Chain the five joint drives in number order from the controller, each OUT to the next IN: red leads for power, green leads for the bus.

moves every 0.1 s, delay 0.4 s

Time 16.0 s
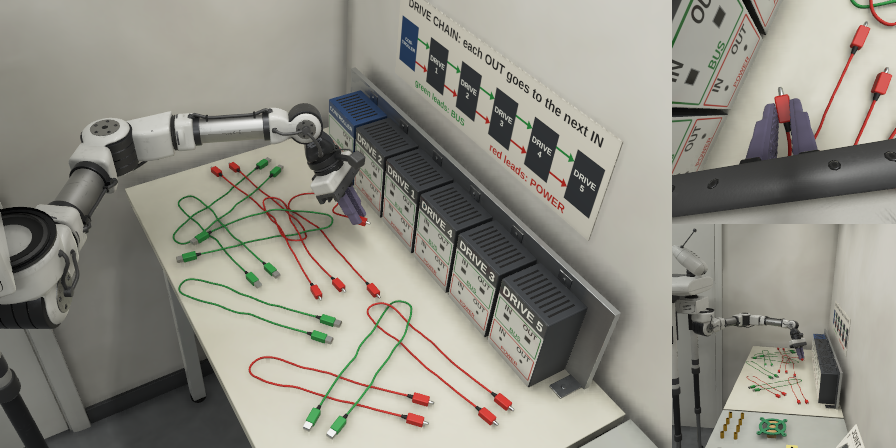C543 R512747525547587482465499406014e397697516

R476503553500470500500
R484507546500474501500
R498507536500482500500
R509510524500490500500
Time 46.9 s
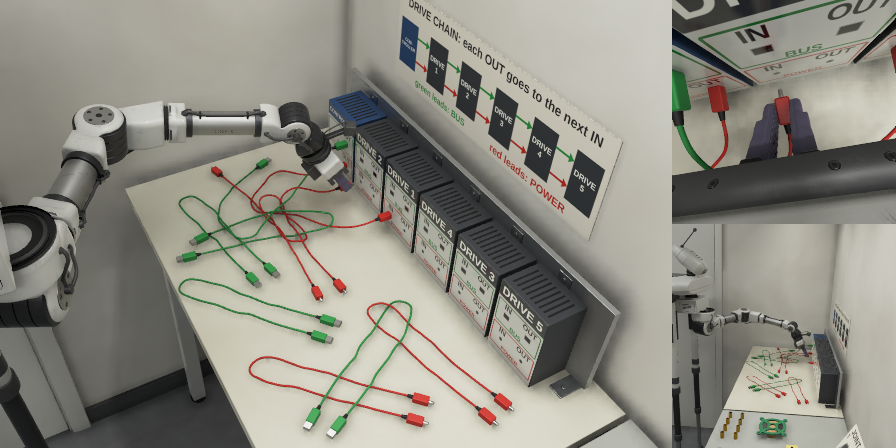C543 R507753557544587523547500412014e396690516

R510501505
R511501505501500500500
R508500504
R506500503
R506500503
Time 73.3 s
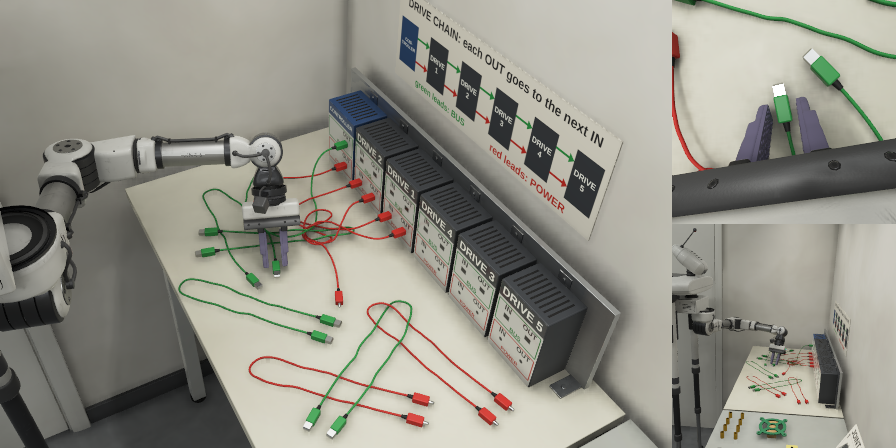C543 R471761503506587451401500487027e379707515

hold
R500496500
R500488500
R502477502500497500500
R505467505500492500500e499483502
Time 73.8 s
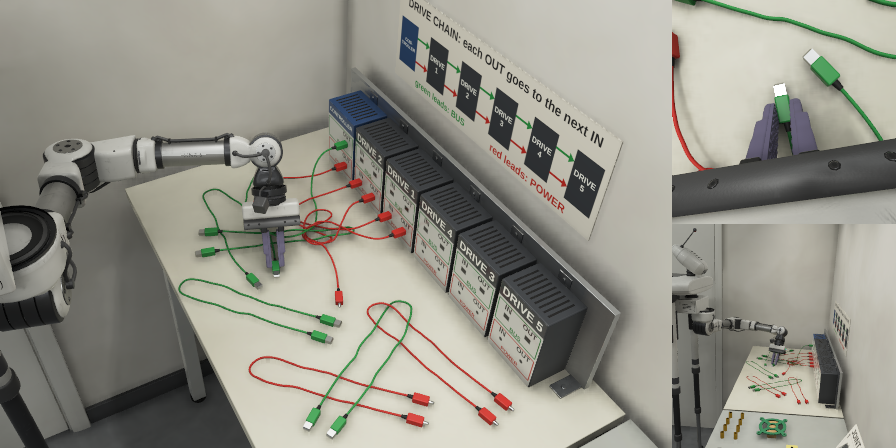C543 R471761503506587451401500488014e379707515

R509462510499485500500e497479502
R514464515499478500500
R519471520499471499500
R522481523500465500500e491489499
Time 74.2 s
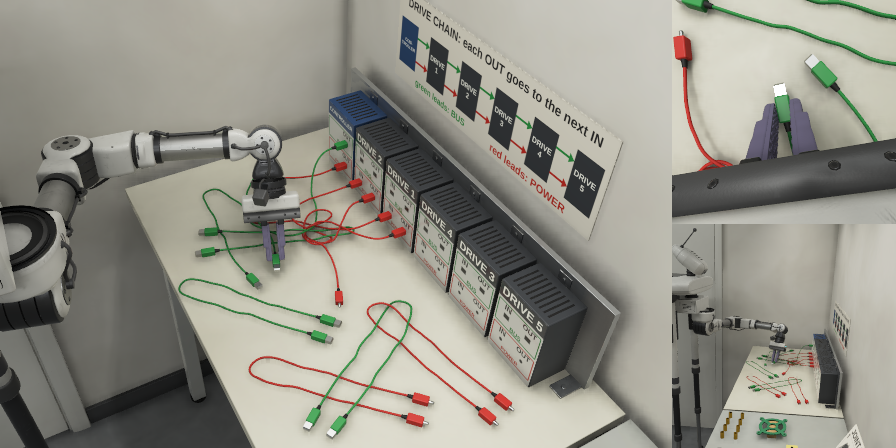C543 R471755504507587451401500485014e379705515

R523488525500462500500e491488499
R524492525500461500500e493486500
R524493526500461499500e494486499
R525492526500461499500e500484500
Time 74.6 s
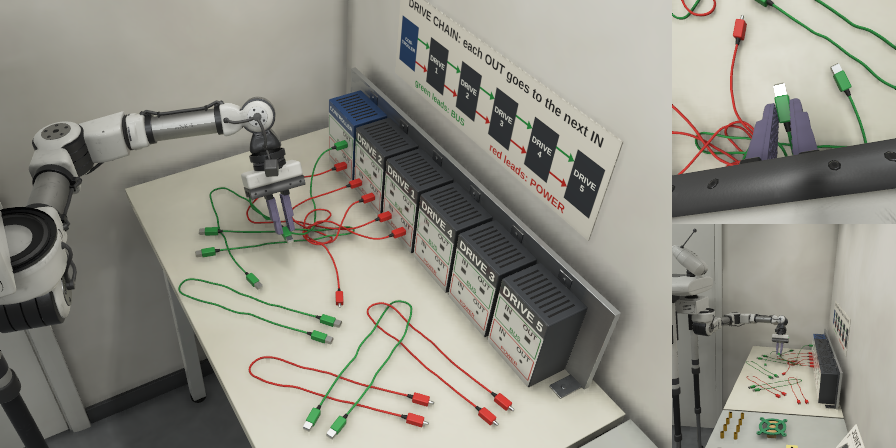C543 R477742510523587456411500453014e377698515

R524493526500461499500e504481500
R525493525500461500500e510475500
R524494525499460500500e513472499
R525492525499460499500
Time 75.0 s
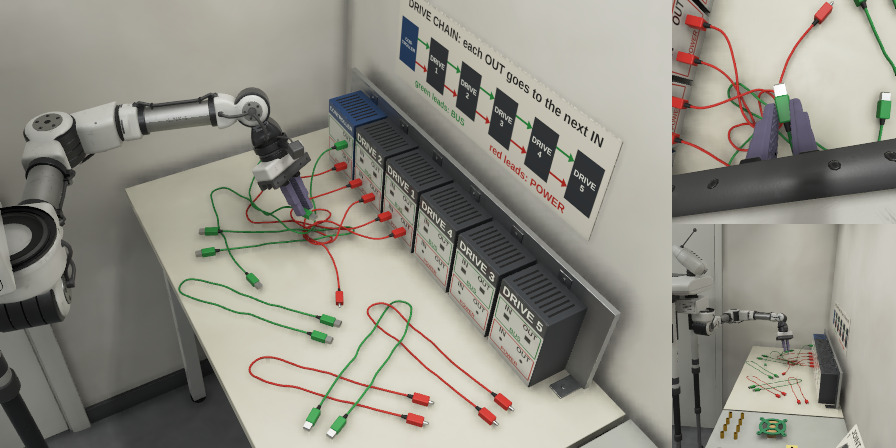C543 R486739519540587471443500418014e375693515

R525493525500462499500
R525496524500466500500
R525500521500473500500e535485498
R524505518500482500500e532493498
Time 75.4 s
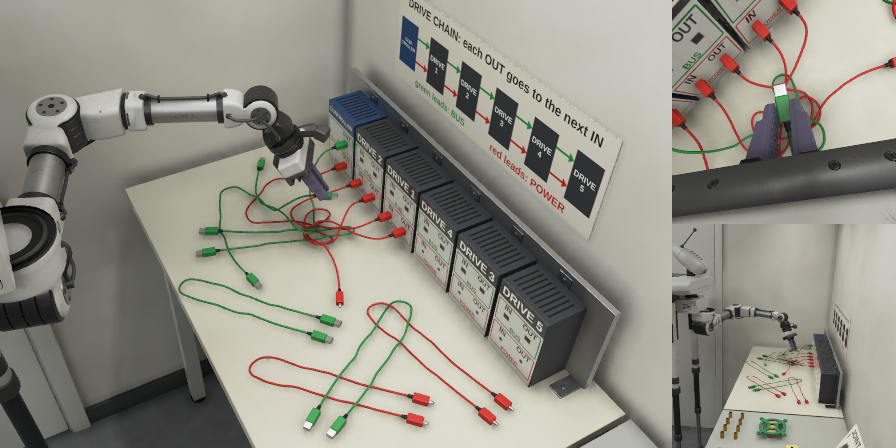C543 R497736531550587500501499400014e378684515

R521508515500491500500
R517509511500496500500
R512507506
R506503502
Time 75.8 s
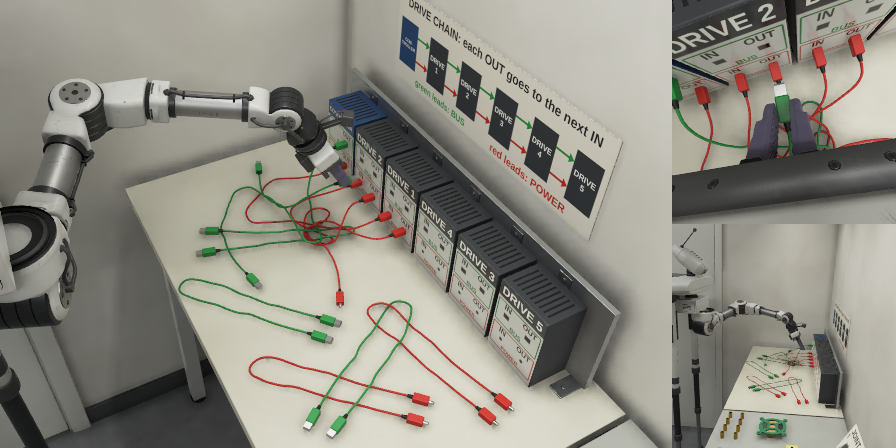C543 R507735541545587521543500410014e390676515

hold
hold
hold
hold
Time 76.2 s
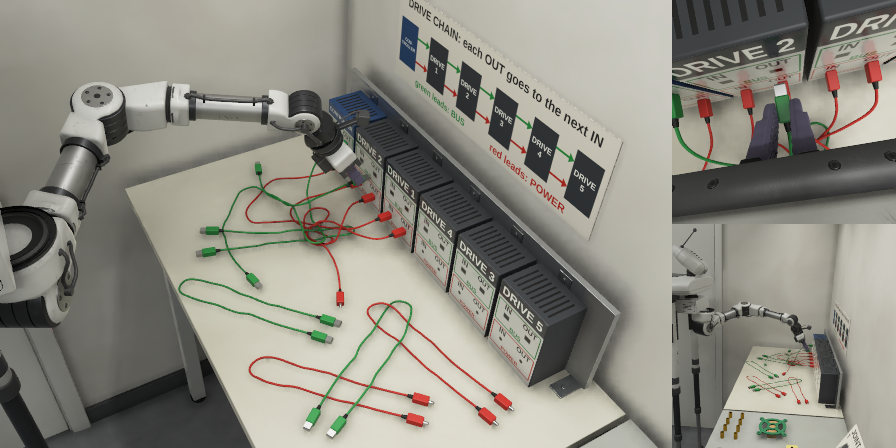C543 R513738544544587523548500412014e398677514

R504500502500500501500
R508500504500500502500
R510500505
R509500504
R507500504
R507500504
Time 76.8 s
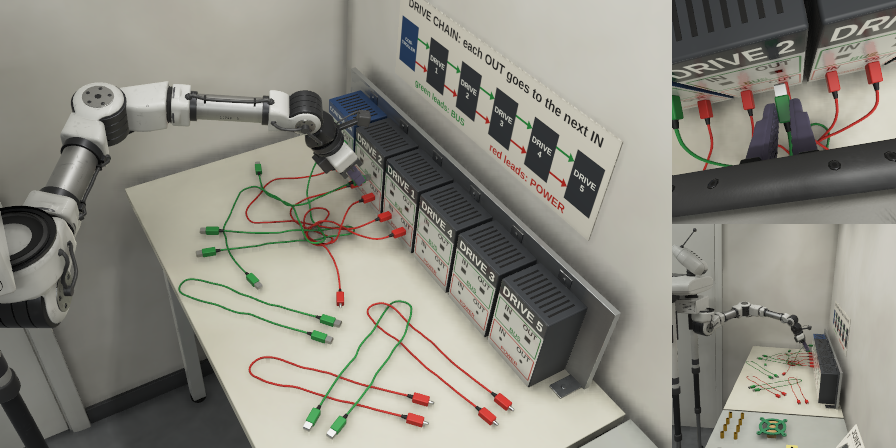C543 R513738545544587524548500412014e399678514

R508501504
R509501504501500500500
R510501505
R511501505
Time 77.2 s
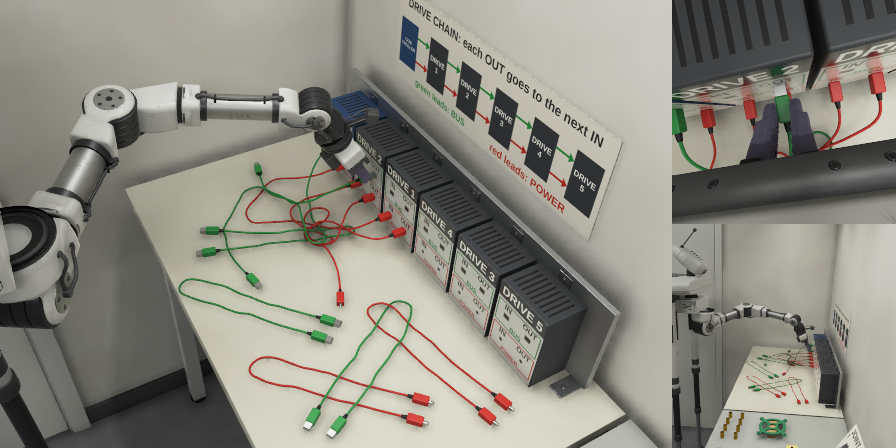C543 R516738546543587524548501412014e404679514

R508501504
Re504498499
hold
hold
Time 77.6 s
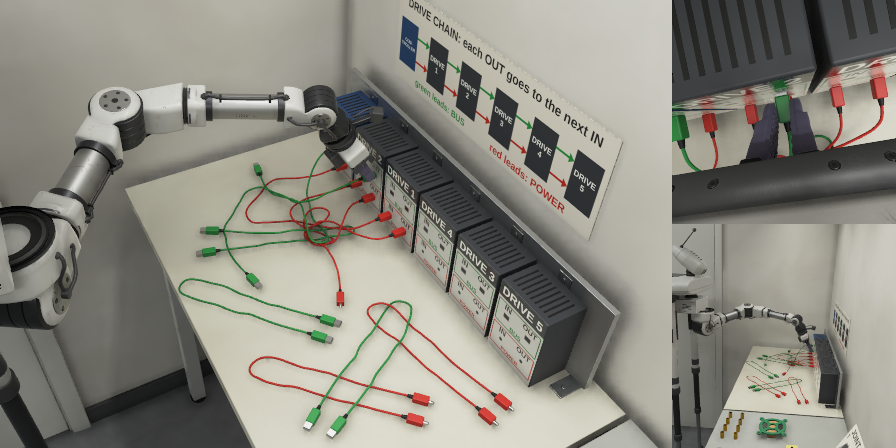C543 R518738548541588524547501412014e407679514

hold
R503501501
R499501499
R498500499
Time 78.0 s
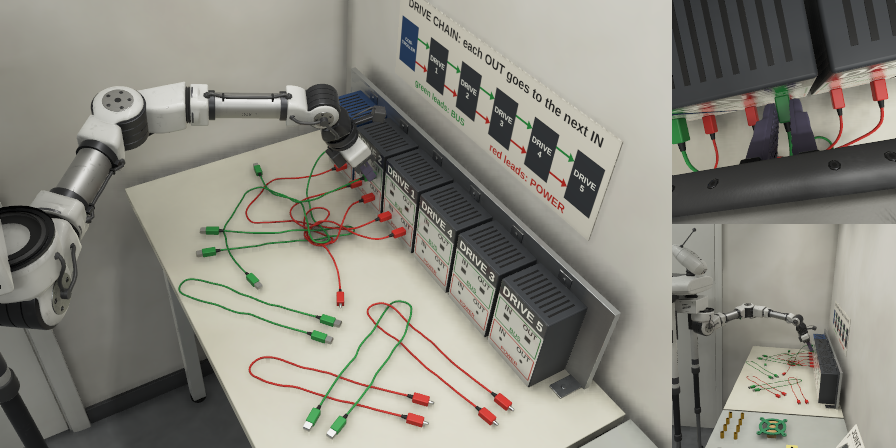C543 R519738548541588523548501412014e408679513

hold
R499500499
hold
hold
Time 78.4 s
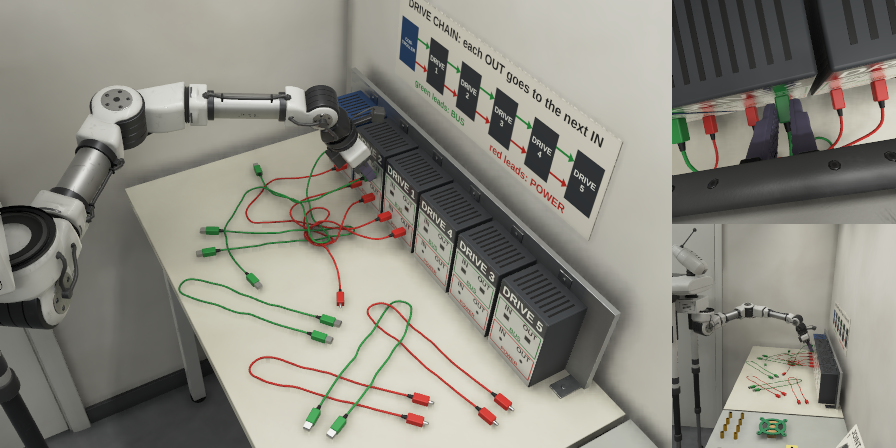C543 R519738548541588524548501412014e407678514

hold
hold
hold
hold
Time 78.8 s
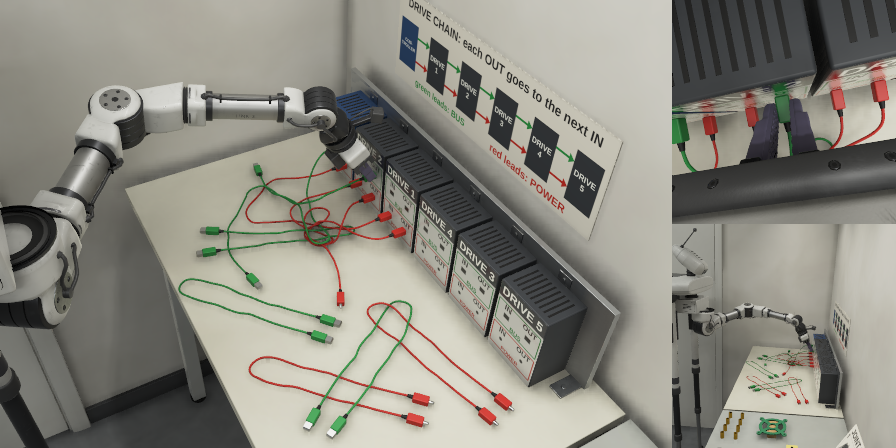C543 R519738548543587524548501412014e406679514

hold
R499500500
R500500500499500500513
hold
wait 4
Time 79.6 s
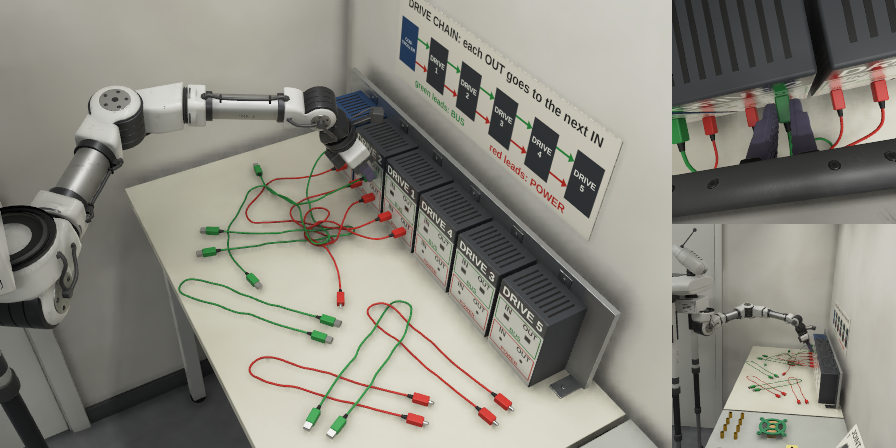C543 R519738548543587524547501412014e406679514

hold
hold
R496493498
R490487496500499500500
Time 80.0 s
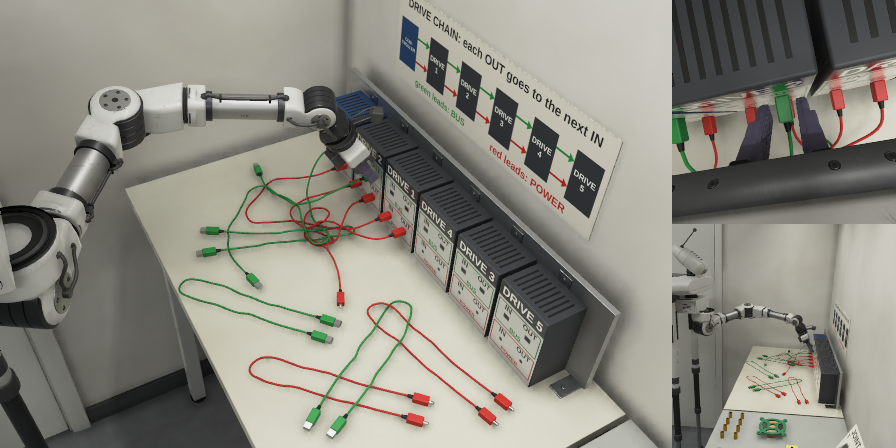C543 R519738548543587524548501412027e406679514

R480484499500494500500
R472488504500488500500e478481499
R463498514500479500500
R456508521500471500517
R451515527499465500500
R450516528499464500500e484491498
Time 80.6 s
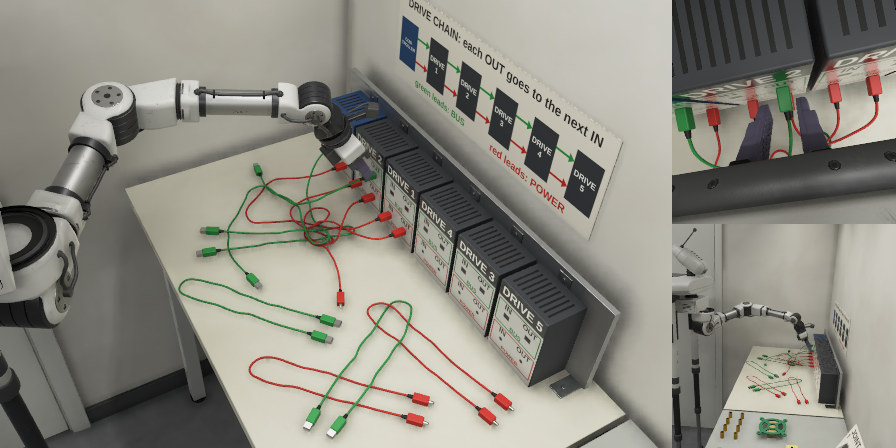C543 R515734547542587525550501413027e402676514

R449517529500463500500e488492498
R449517529500463500500e491495499
R450517529500463500500e493500500
R451518529500464500500e496505501
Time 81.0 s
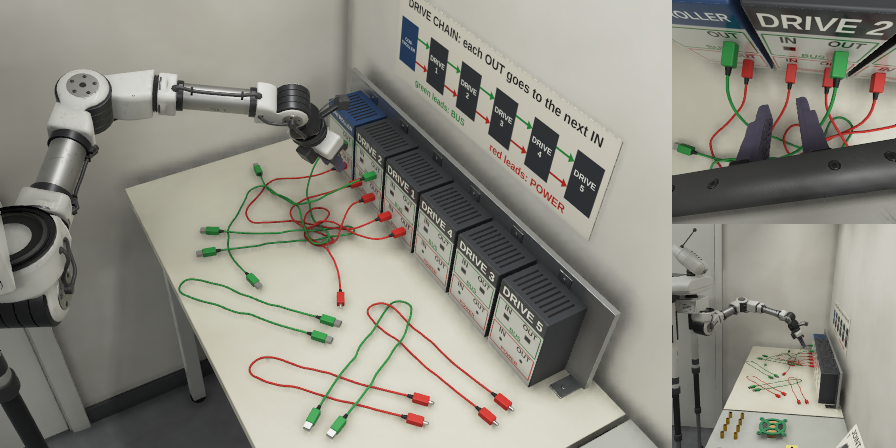C543 R498735554530587539578501437027e393670513

R454520527500466500500e498508502
R458521524500469500500e499511503
R467520518500476500500e501511503
R477518512500483500500
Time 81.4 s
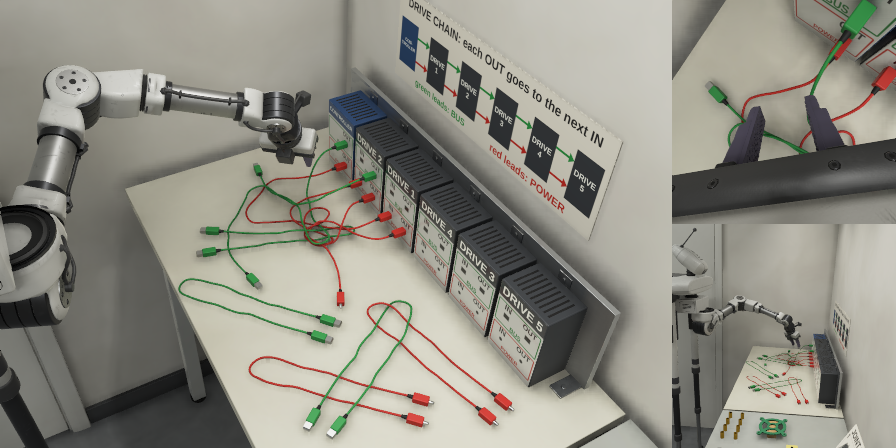C543 R480741564511587548597500477044e389668513

R488511506
R496504503500497500500
hold
hold
